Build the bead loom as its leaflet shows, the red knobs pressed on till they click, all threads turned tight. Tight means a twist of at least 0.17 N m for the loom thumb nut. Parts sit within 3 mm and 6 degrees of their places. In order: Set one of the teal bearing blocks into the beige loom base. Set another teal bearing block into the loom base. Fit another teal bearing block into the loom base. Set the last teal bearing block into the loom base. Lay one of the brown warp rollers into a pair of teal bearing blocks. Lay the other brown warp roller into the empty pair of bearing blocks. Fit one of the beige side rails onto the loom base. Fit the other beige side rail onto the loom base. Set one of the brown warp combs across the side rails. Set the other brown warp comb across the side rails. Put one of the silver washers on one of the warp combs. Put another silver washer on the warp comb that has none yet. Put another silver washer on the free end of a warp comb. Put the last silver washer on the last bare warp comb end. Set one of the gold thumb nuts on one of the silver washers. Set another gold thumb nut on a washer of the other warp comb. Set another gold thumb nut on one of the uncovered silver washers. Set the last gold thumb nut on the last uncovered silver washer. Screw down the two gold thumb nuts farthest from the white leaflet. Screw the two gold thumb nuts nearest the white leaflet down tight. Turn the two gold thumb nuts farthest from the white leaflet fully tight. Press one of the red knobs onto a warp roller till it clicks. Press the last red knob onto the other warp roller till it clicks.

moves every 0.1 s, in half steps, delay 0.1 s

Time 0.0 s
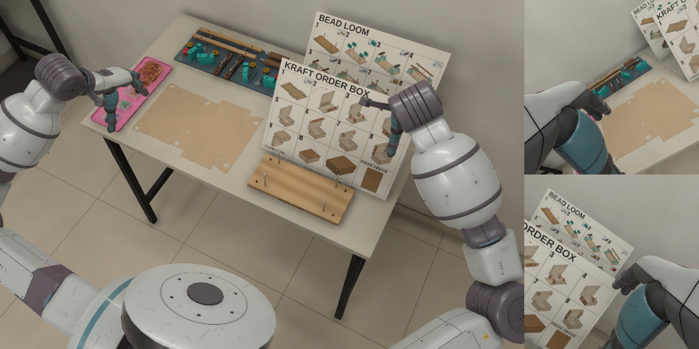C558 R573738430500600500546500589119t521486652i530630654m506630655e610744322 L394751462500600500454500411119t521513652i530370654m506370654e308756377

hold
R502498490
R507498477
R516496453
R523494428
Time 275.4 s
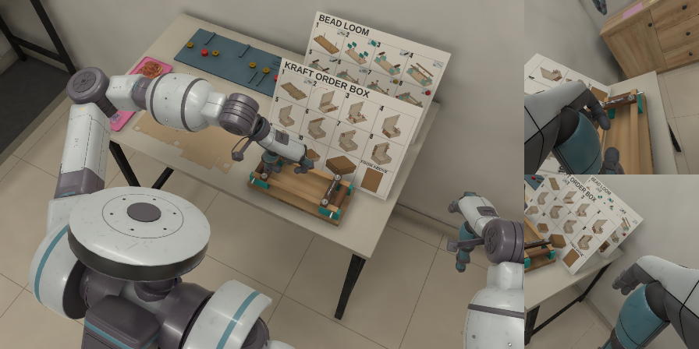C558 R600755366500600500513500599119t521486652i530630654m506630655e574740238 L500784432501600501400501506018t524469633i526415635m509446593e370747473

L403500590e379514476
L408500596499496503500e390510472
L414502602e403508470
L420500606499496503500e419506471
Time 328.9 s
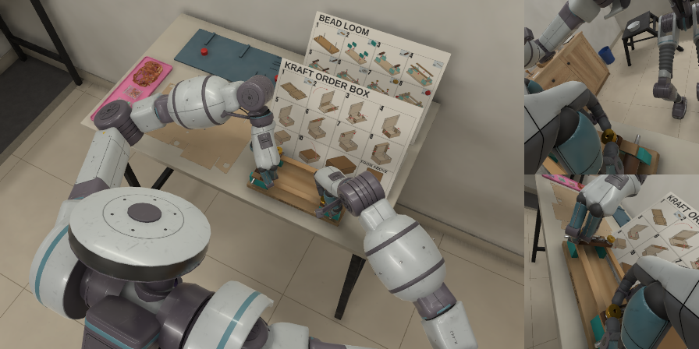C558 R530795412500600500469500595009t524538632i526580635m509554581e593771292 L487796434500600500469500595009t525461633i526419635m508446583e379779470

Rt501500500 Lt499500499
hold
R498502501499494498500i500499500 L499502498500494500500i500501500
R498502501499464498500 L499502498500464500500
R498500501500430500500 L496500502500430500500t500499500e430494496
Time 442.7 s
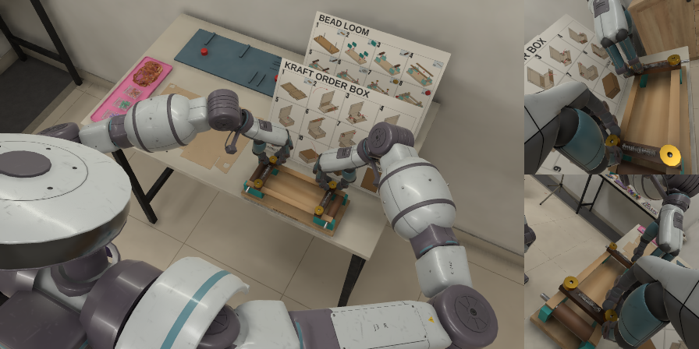C558 R535791423501600501406500534015t520540653i534575655m509575653e577727310 L492792445500600500401500485015t522460653i534424655m509425654e354754432

R499500498501548502500t503517495i498490497m499493498 L503500501499548498500t501481494i499511497m500507497
R499498498503550501500t503518494 L501500502499550498500t502479493i498511496m500508497
R499498498502550499500t503514496i499492498m499494498 L501498502500552500500i498511496
R500500500500548500500t504516495i499491497 L503498501500550500500
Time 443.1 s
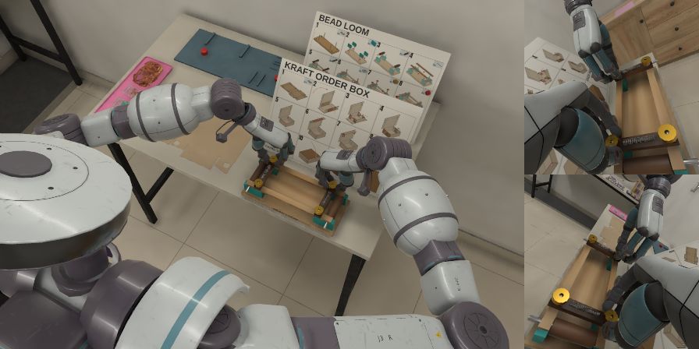C558 R535791423501600501422500563015t520540653i534575655m508575654e579725301 L492792446500600501402500519014t522459653i534425655m509425654e356749436

R500500500501548502500t504518495i498490497m500492497 L502498499500548500500t502479493
R499500498503546501500t504519494 L500498500498546501500
R497500499502542499500m500493497 L502498499498544501500t502480493
R497500499500540500500t504520493i498489496m500491496 L502498499500540500500t501486496i499508498m500506498
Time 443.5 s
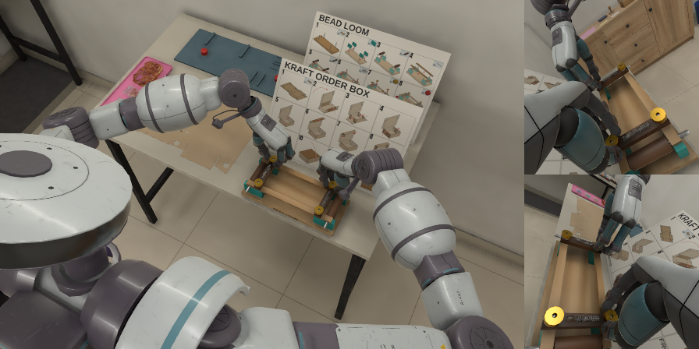C558 R535791423501600501447500585015t520540653i534575655m509575654e580724294 L492792446500600500414500550014t522459653i534425655m509425654e361746439

R498500501500534500500t504521493e501496488 L502498499500534500500t501484495m500506497e529486512
R500500500500520500500 L502498499500520500500t501481494i498509497m500507497
R500500500500504500500t503514496i499493498m499494498 Lt501487496i499506498m500505498
R499500498500490500500t501503500i500499500m500499500 L499498498498490501500t500497499i500501499m500501499
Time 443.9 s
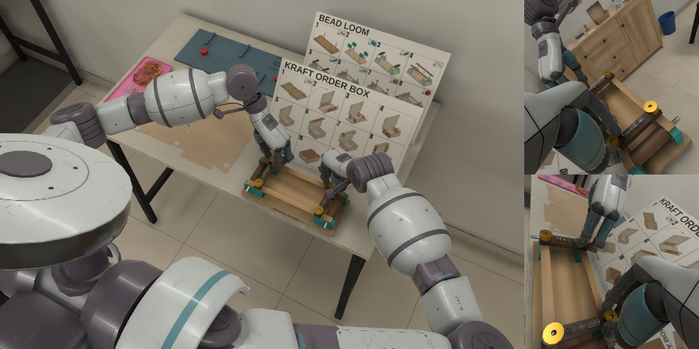C558 R535791423501600501464500593014t520540653i534574654m509575654e580724292 L493792446501600501425500566015t522460653i534425655m509425654e367744441

R498500501500476500500t500499500i500501500m500501500 L499498498498476501500t500501500i500499500m500499500
R500500500500456500500 L499500498500456500500
R500500500500440500500i499501500m500501500 L499500498501438502500t500501500i500499500m500499500
R500500500500428500500t500500499m500501500 L497500499500426500500i500499500
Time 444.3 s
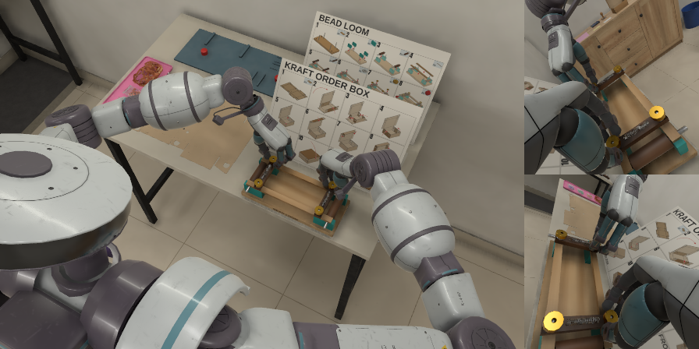C558 R535791423501600501445500583018t520538653i534576655m509577654e580723294 L493792446500600500412500548018t521462653i534423655m509423654e363745440

R501500502500422500500t500497500i500504500m500504500 L499500498500422500500t501503500i500496500m500496500
R501500502500416500500t500496500m500504500 L499502498500418500500t501504500i500495500m500495500
R501498502499420498500m500503500 L500500500502420499500t500503500i499497500m500497500
R501500502497446499500t501499500i500502500e491502555 L500500500502446499500m500499500
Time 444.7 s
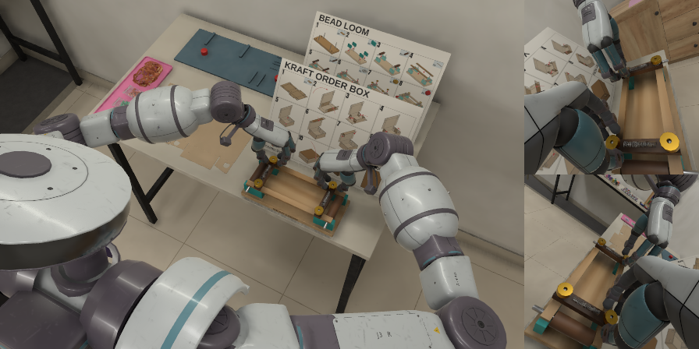C558 R535791423500600502409499541025t520535653i534580655m509581654e578726304 L492792445499600499400499495026t522465653i534419655m509419654e355749436

R501498502 L500500500502476499500
hold
hold
Rt500501501i500498500m500499501 Lt500498500i500502500m500501500
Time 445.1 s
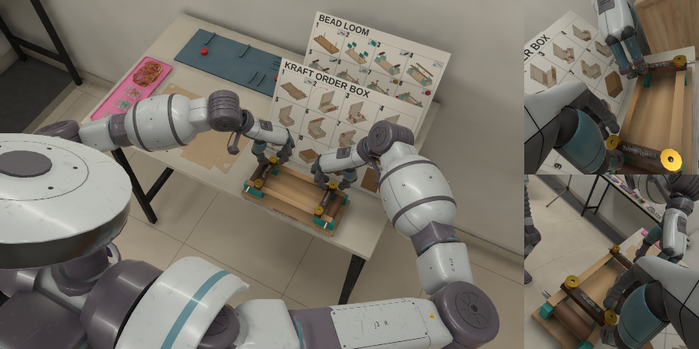C558 R535791423500600501403500526027t521534653i534581655m509581654e577726311 L493792446500600500403500478027t522466653i533418655m509418654e354753433

R500500500500500500500t500504501i500494500m500496501 Lt500495500i500505500m500505500
Rt500505500m500495500 Lt500495500i500506500
Rt500506500i500494500m500494500 Lt499495500i500506500m500505500
Rt500503499i499499499m500499499 Lt499499500i500501500m499500500
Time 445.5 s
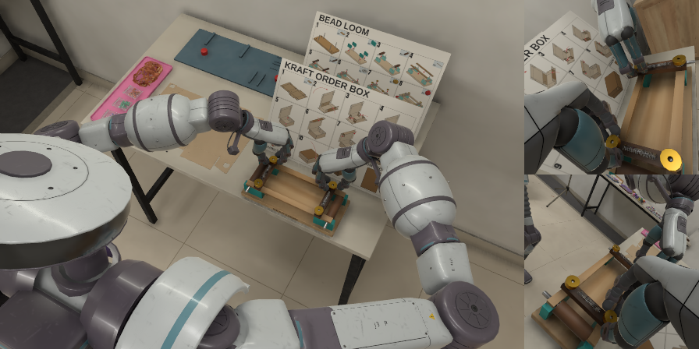C558 R535791423500600501403500526019t521538654i534576655m509577655e577726311 L493792445500600500403500478019t522462654i534423655m509423654e354753433

Rt501510497i499495498m500496498 Lt501491497i499504498m500503498
Rt502518494i498492497m500492496 Lt502483495i499508497m500506497
Rt503522493i498490497m499490496 Lt502478492i498511496m500509496
R500500500500502500500i498490497 L500498500500504500500t502482494i498509497m499507497
R500500500500516500500i498489497 L500498500500516500500t502480493i498510496m499507497
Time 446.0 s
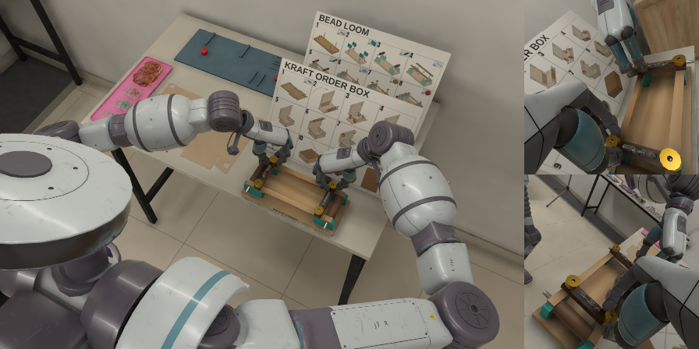C558 R535791423500600501403500526015t521540653i534575654m509575654e577726311 L492792445500600500403500478015t522460653i534424654m509425653e354753433

R500500500500530500500m500491496 L501498502500530500500t502483495i499509497m500506498
R500500500500542500500 L501498502499540498500t501487497i499507498m500504499
R499500498500548500500 L501498502499548498500t501485495i498508497m500505498
R499500498500550500500 L500498500500550500500t501483494i498510497m500506497
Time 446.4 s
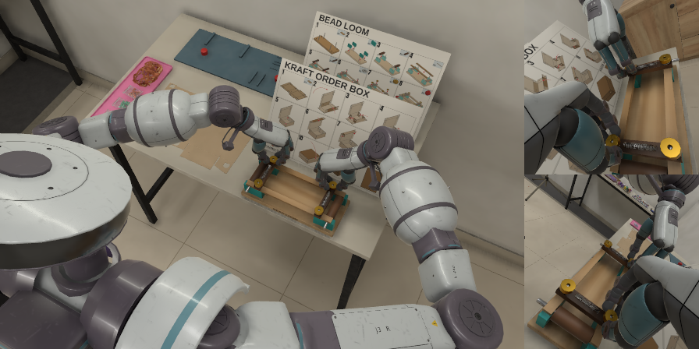C558 R535791423501600501410500543014t521540653i534575655m508574654e578725306 L492792446500600500400500496015t522460653i534424654m509425653e354750435

R497500499503550501500 L502498499500550500500t501485495i499509497m500505498
R497500499503550501500e509486461 L502496499500550500500t501483495i499510497m500506498
R499500498502548499500 L502496499500548500500t501485495i498509497m500505498
R499500498500544500500 L502498499498546501500t501483494i498510497
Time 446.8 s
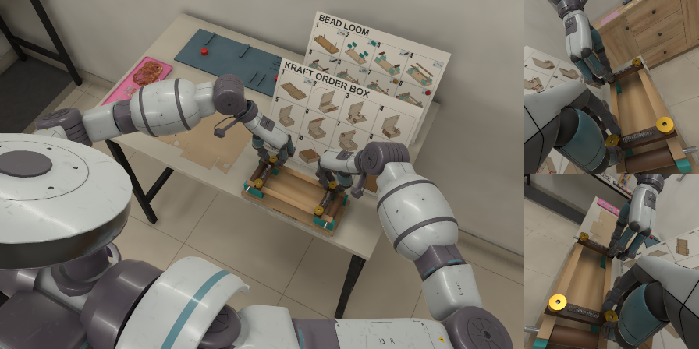C558 R535791423501600501431500572014t520540653i534574655m508575654e580724298 L492792446500600501405500531014t523459653i534424654m508425653e358746439

R497500499500542500500 L501498502498544501500t501481494i498511497m500507497
R498500501501540502500 L501496502500540500500
R498500501502536499500 L502496499500536500500
R499500498502524499500 L502498499500522500500m500506497
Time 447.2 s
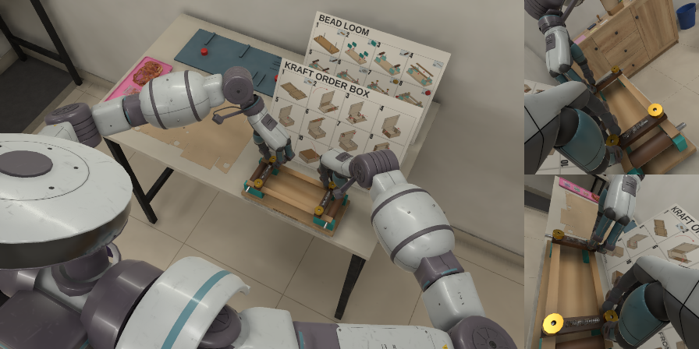C558 R535791423500600500455500589014t519540653i534574655m508575654e580723293 L493792446501600500419500559014t523459653i534424655m509426653e364744441

R499500498t504516495i499493497m500494497 Lt500485495i498508497m500505498
R499500498500494500500t501505499i500498499m500498499 L499498498501492502500t500495498i499503499m500501499
R498500501500480500500t501500500i500501500m500499500 L499498498501480502500t500500499i500499500m500499500
R498500501500460500500t500499500m500501500 L497498499498460501500t501500500e466500495
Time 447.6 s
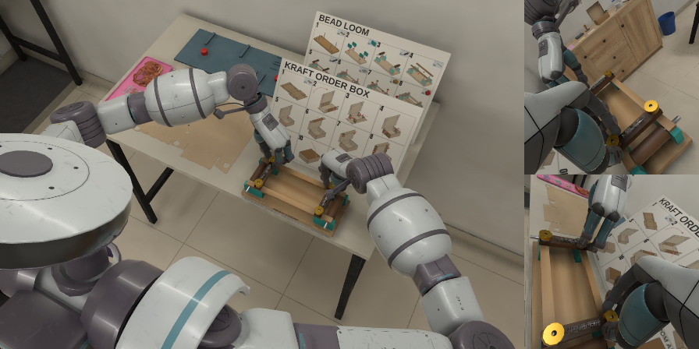C558 R535791423501600501465499594015t519540653i534574654m509575654e580723292 L493792446501600500425500566014t523460653i534424655m509426653e367744441

R500500500500442500500i499501500 L499498498498442501500t501500500i500499500m500499500
R500500500499428498500t500500499 L497500499500428500500i500499500m500499500
R503500501500422500500t500498500i500503500m500503500 L499502498500422500500t500502500i500497500m500497500
R501500502498418501500t500495500i500506500m500505500 L497502499502418499500t500503500m500497500
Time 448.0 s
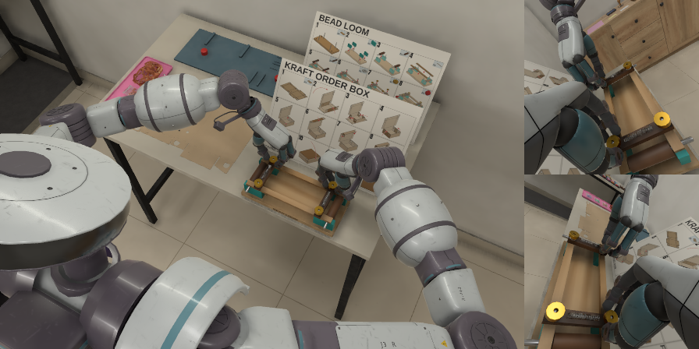C558 R535791423501600501437500578019t520537653i534576655m509577654e580723297 L493791446499600500408499540019t523462653i534422655m509424654e359745439

R502500504498416501500t501496500m500505500e487510577 L500500500502416499500m500497500
R501498502497440499500t502498500i500503500m500502500 L499500498502440499500t500501500i500498500
R501498502497472499500t501501500 L500500500501472497500t499501500
Rt501501500 Lm500499501
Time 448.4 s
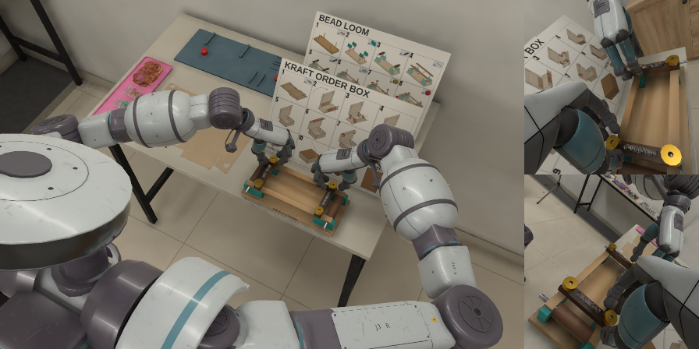C558 R535791423500600502404499529029t520533653i533582655m509582654e578725310 L493792445499600499402499481025t523465653i534419655m509420654e354750435

hold
Ri500499500 Li499502500
Rt500504500i500496500m501496500 Lt499497501i499505500m500504500
Ri500495500 Li500506500m500505500
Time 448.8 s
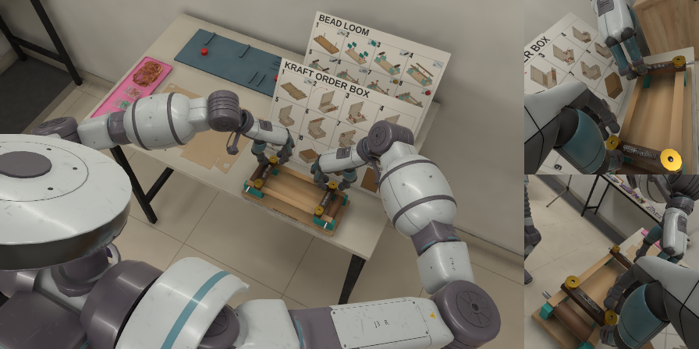C558 R535791423500600501404500526027t521534653i533582655m509582654e577725311 L493791445500600500402500478026t522465653i534418655m509419655e353751435

Rt500504500i500495500m500496500 Lt500496500i500506500m500506500
Rt500499500i500495500m500496500 Lt500494500m500505500
Rt500501500i500499500m499500500 Lt500494499i500503499m500502499
Rt501508498i499497499m500498499 Lt501490497i499505498m500503498
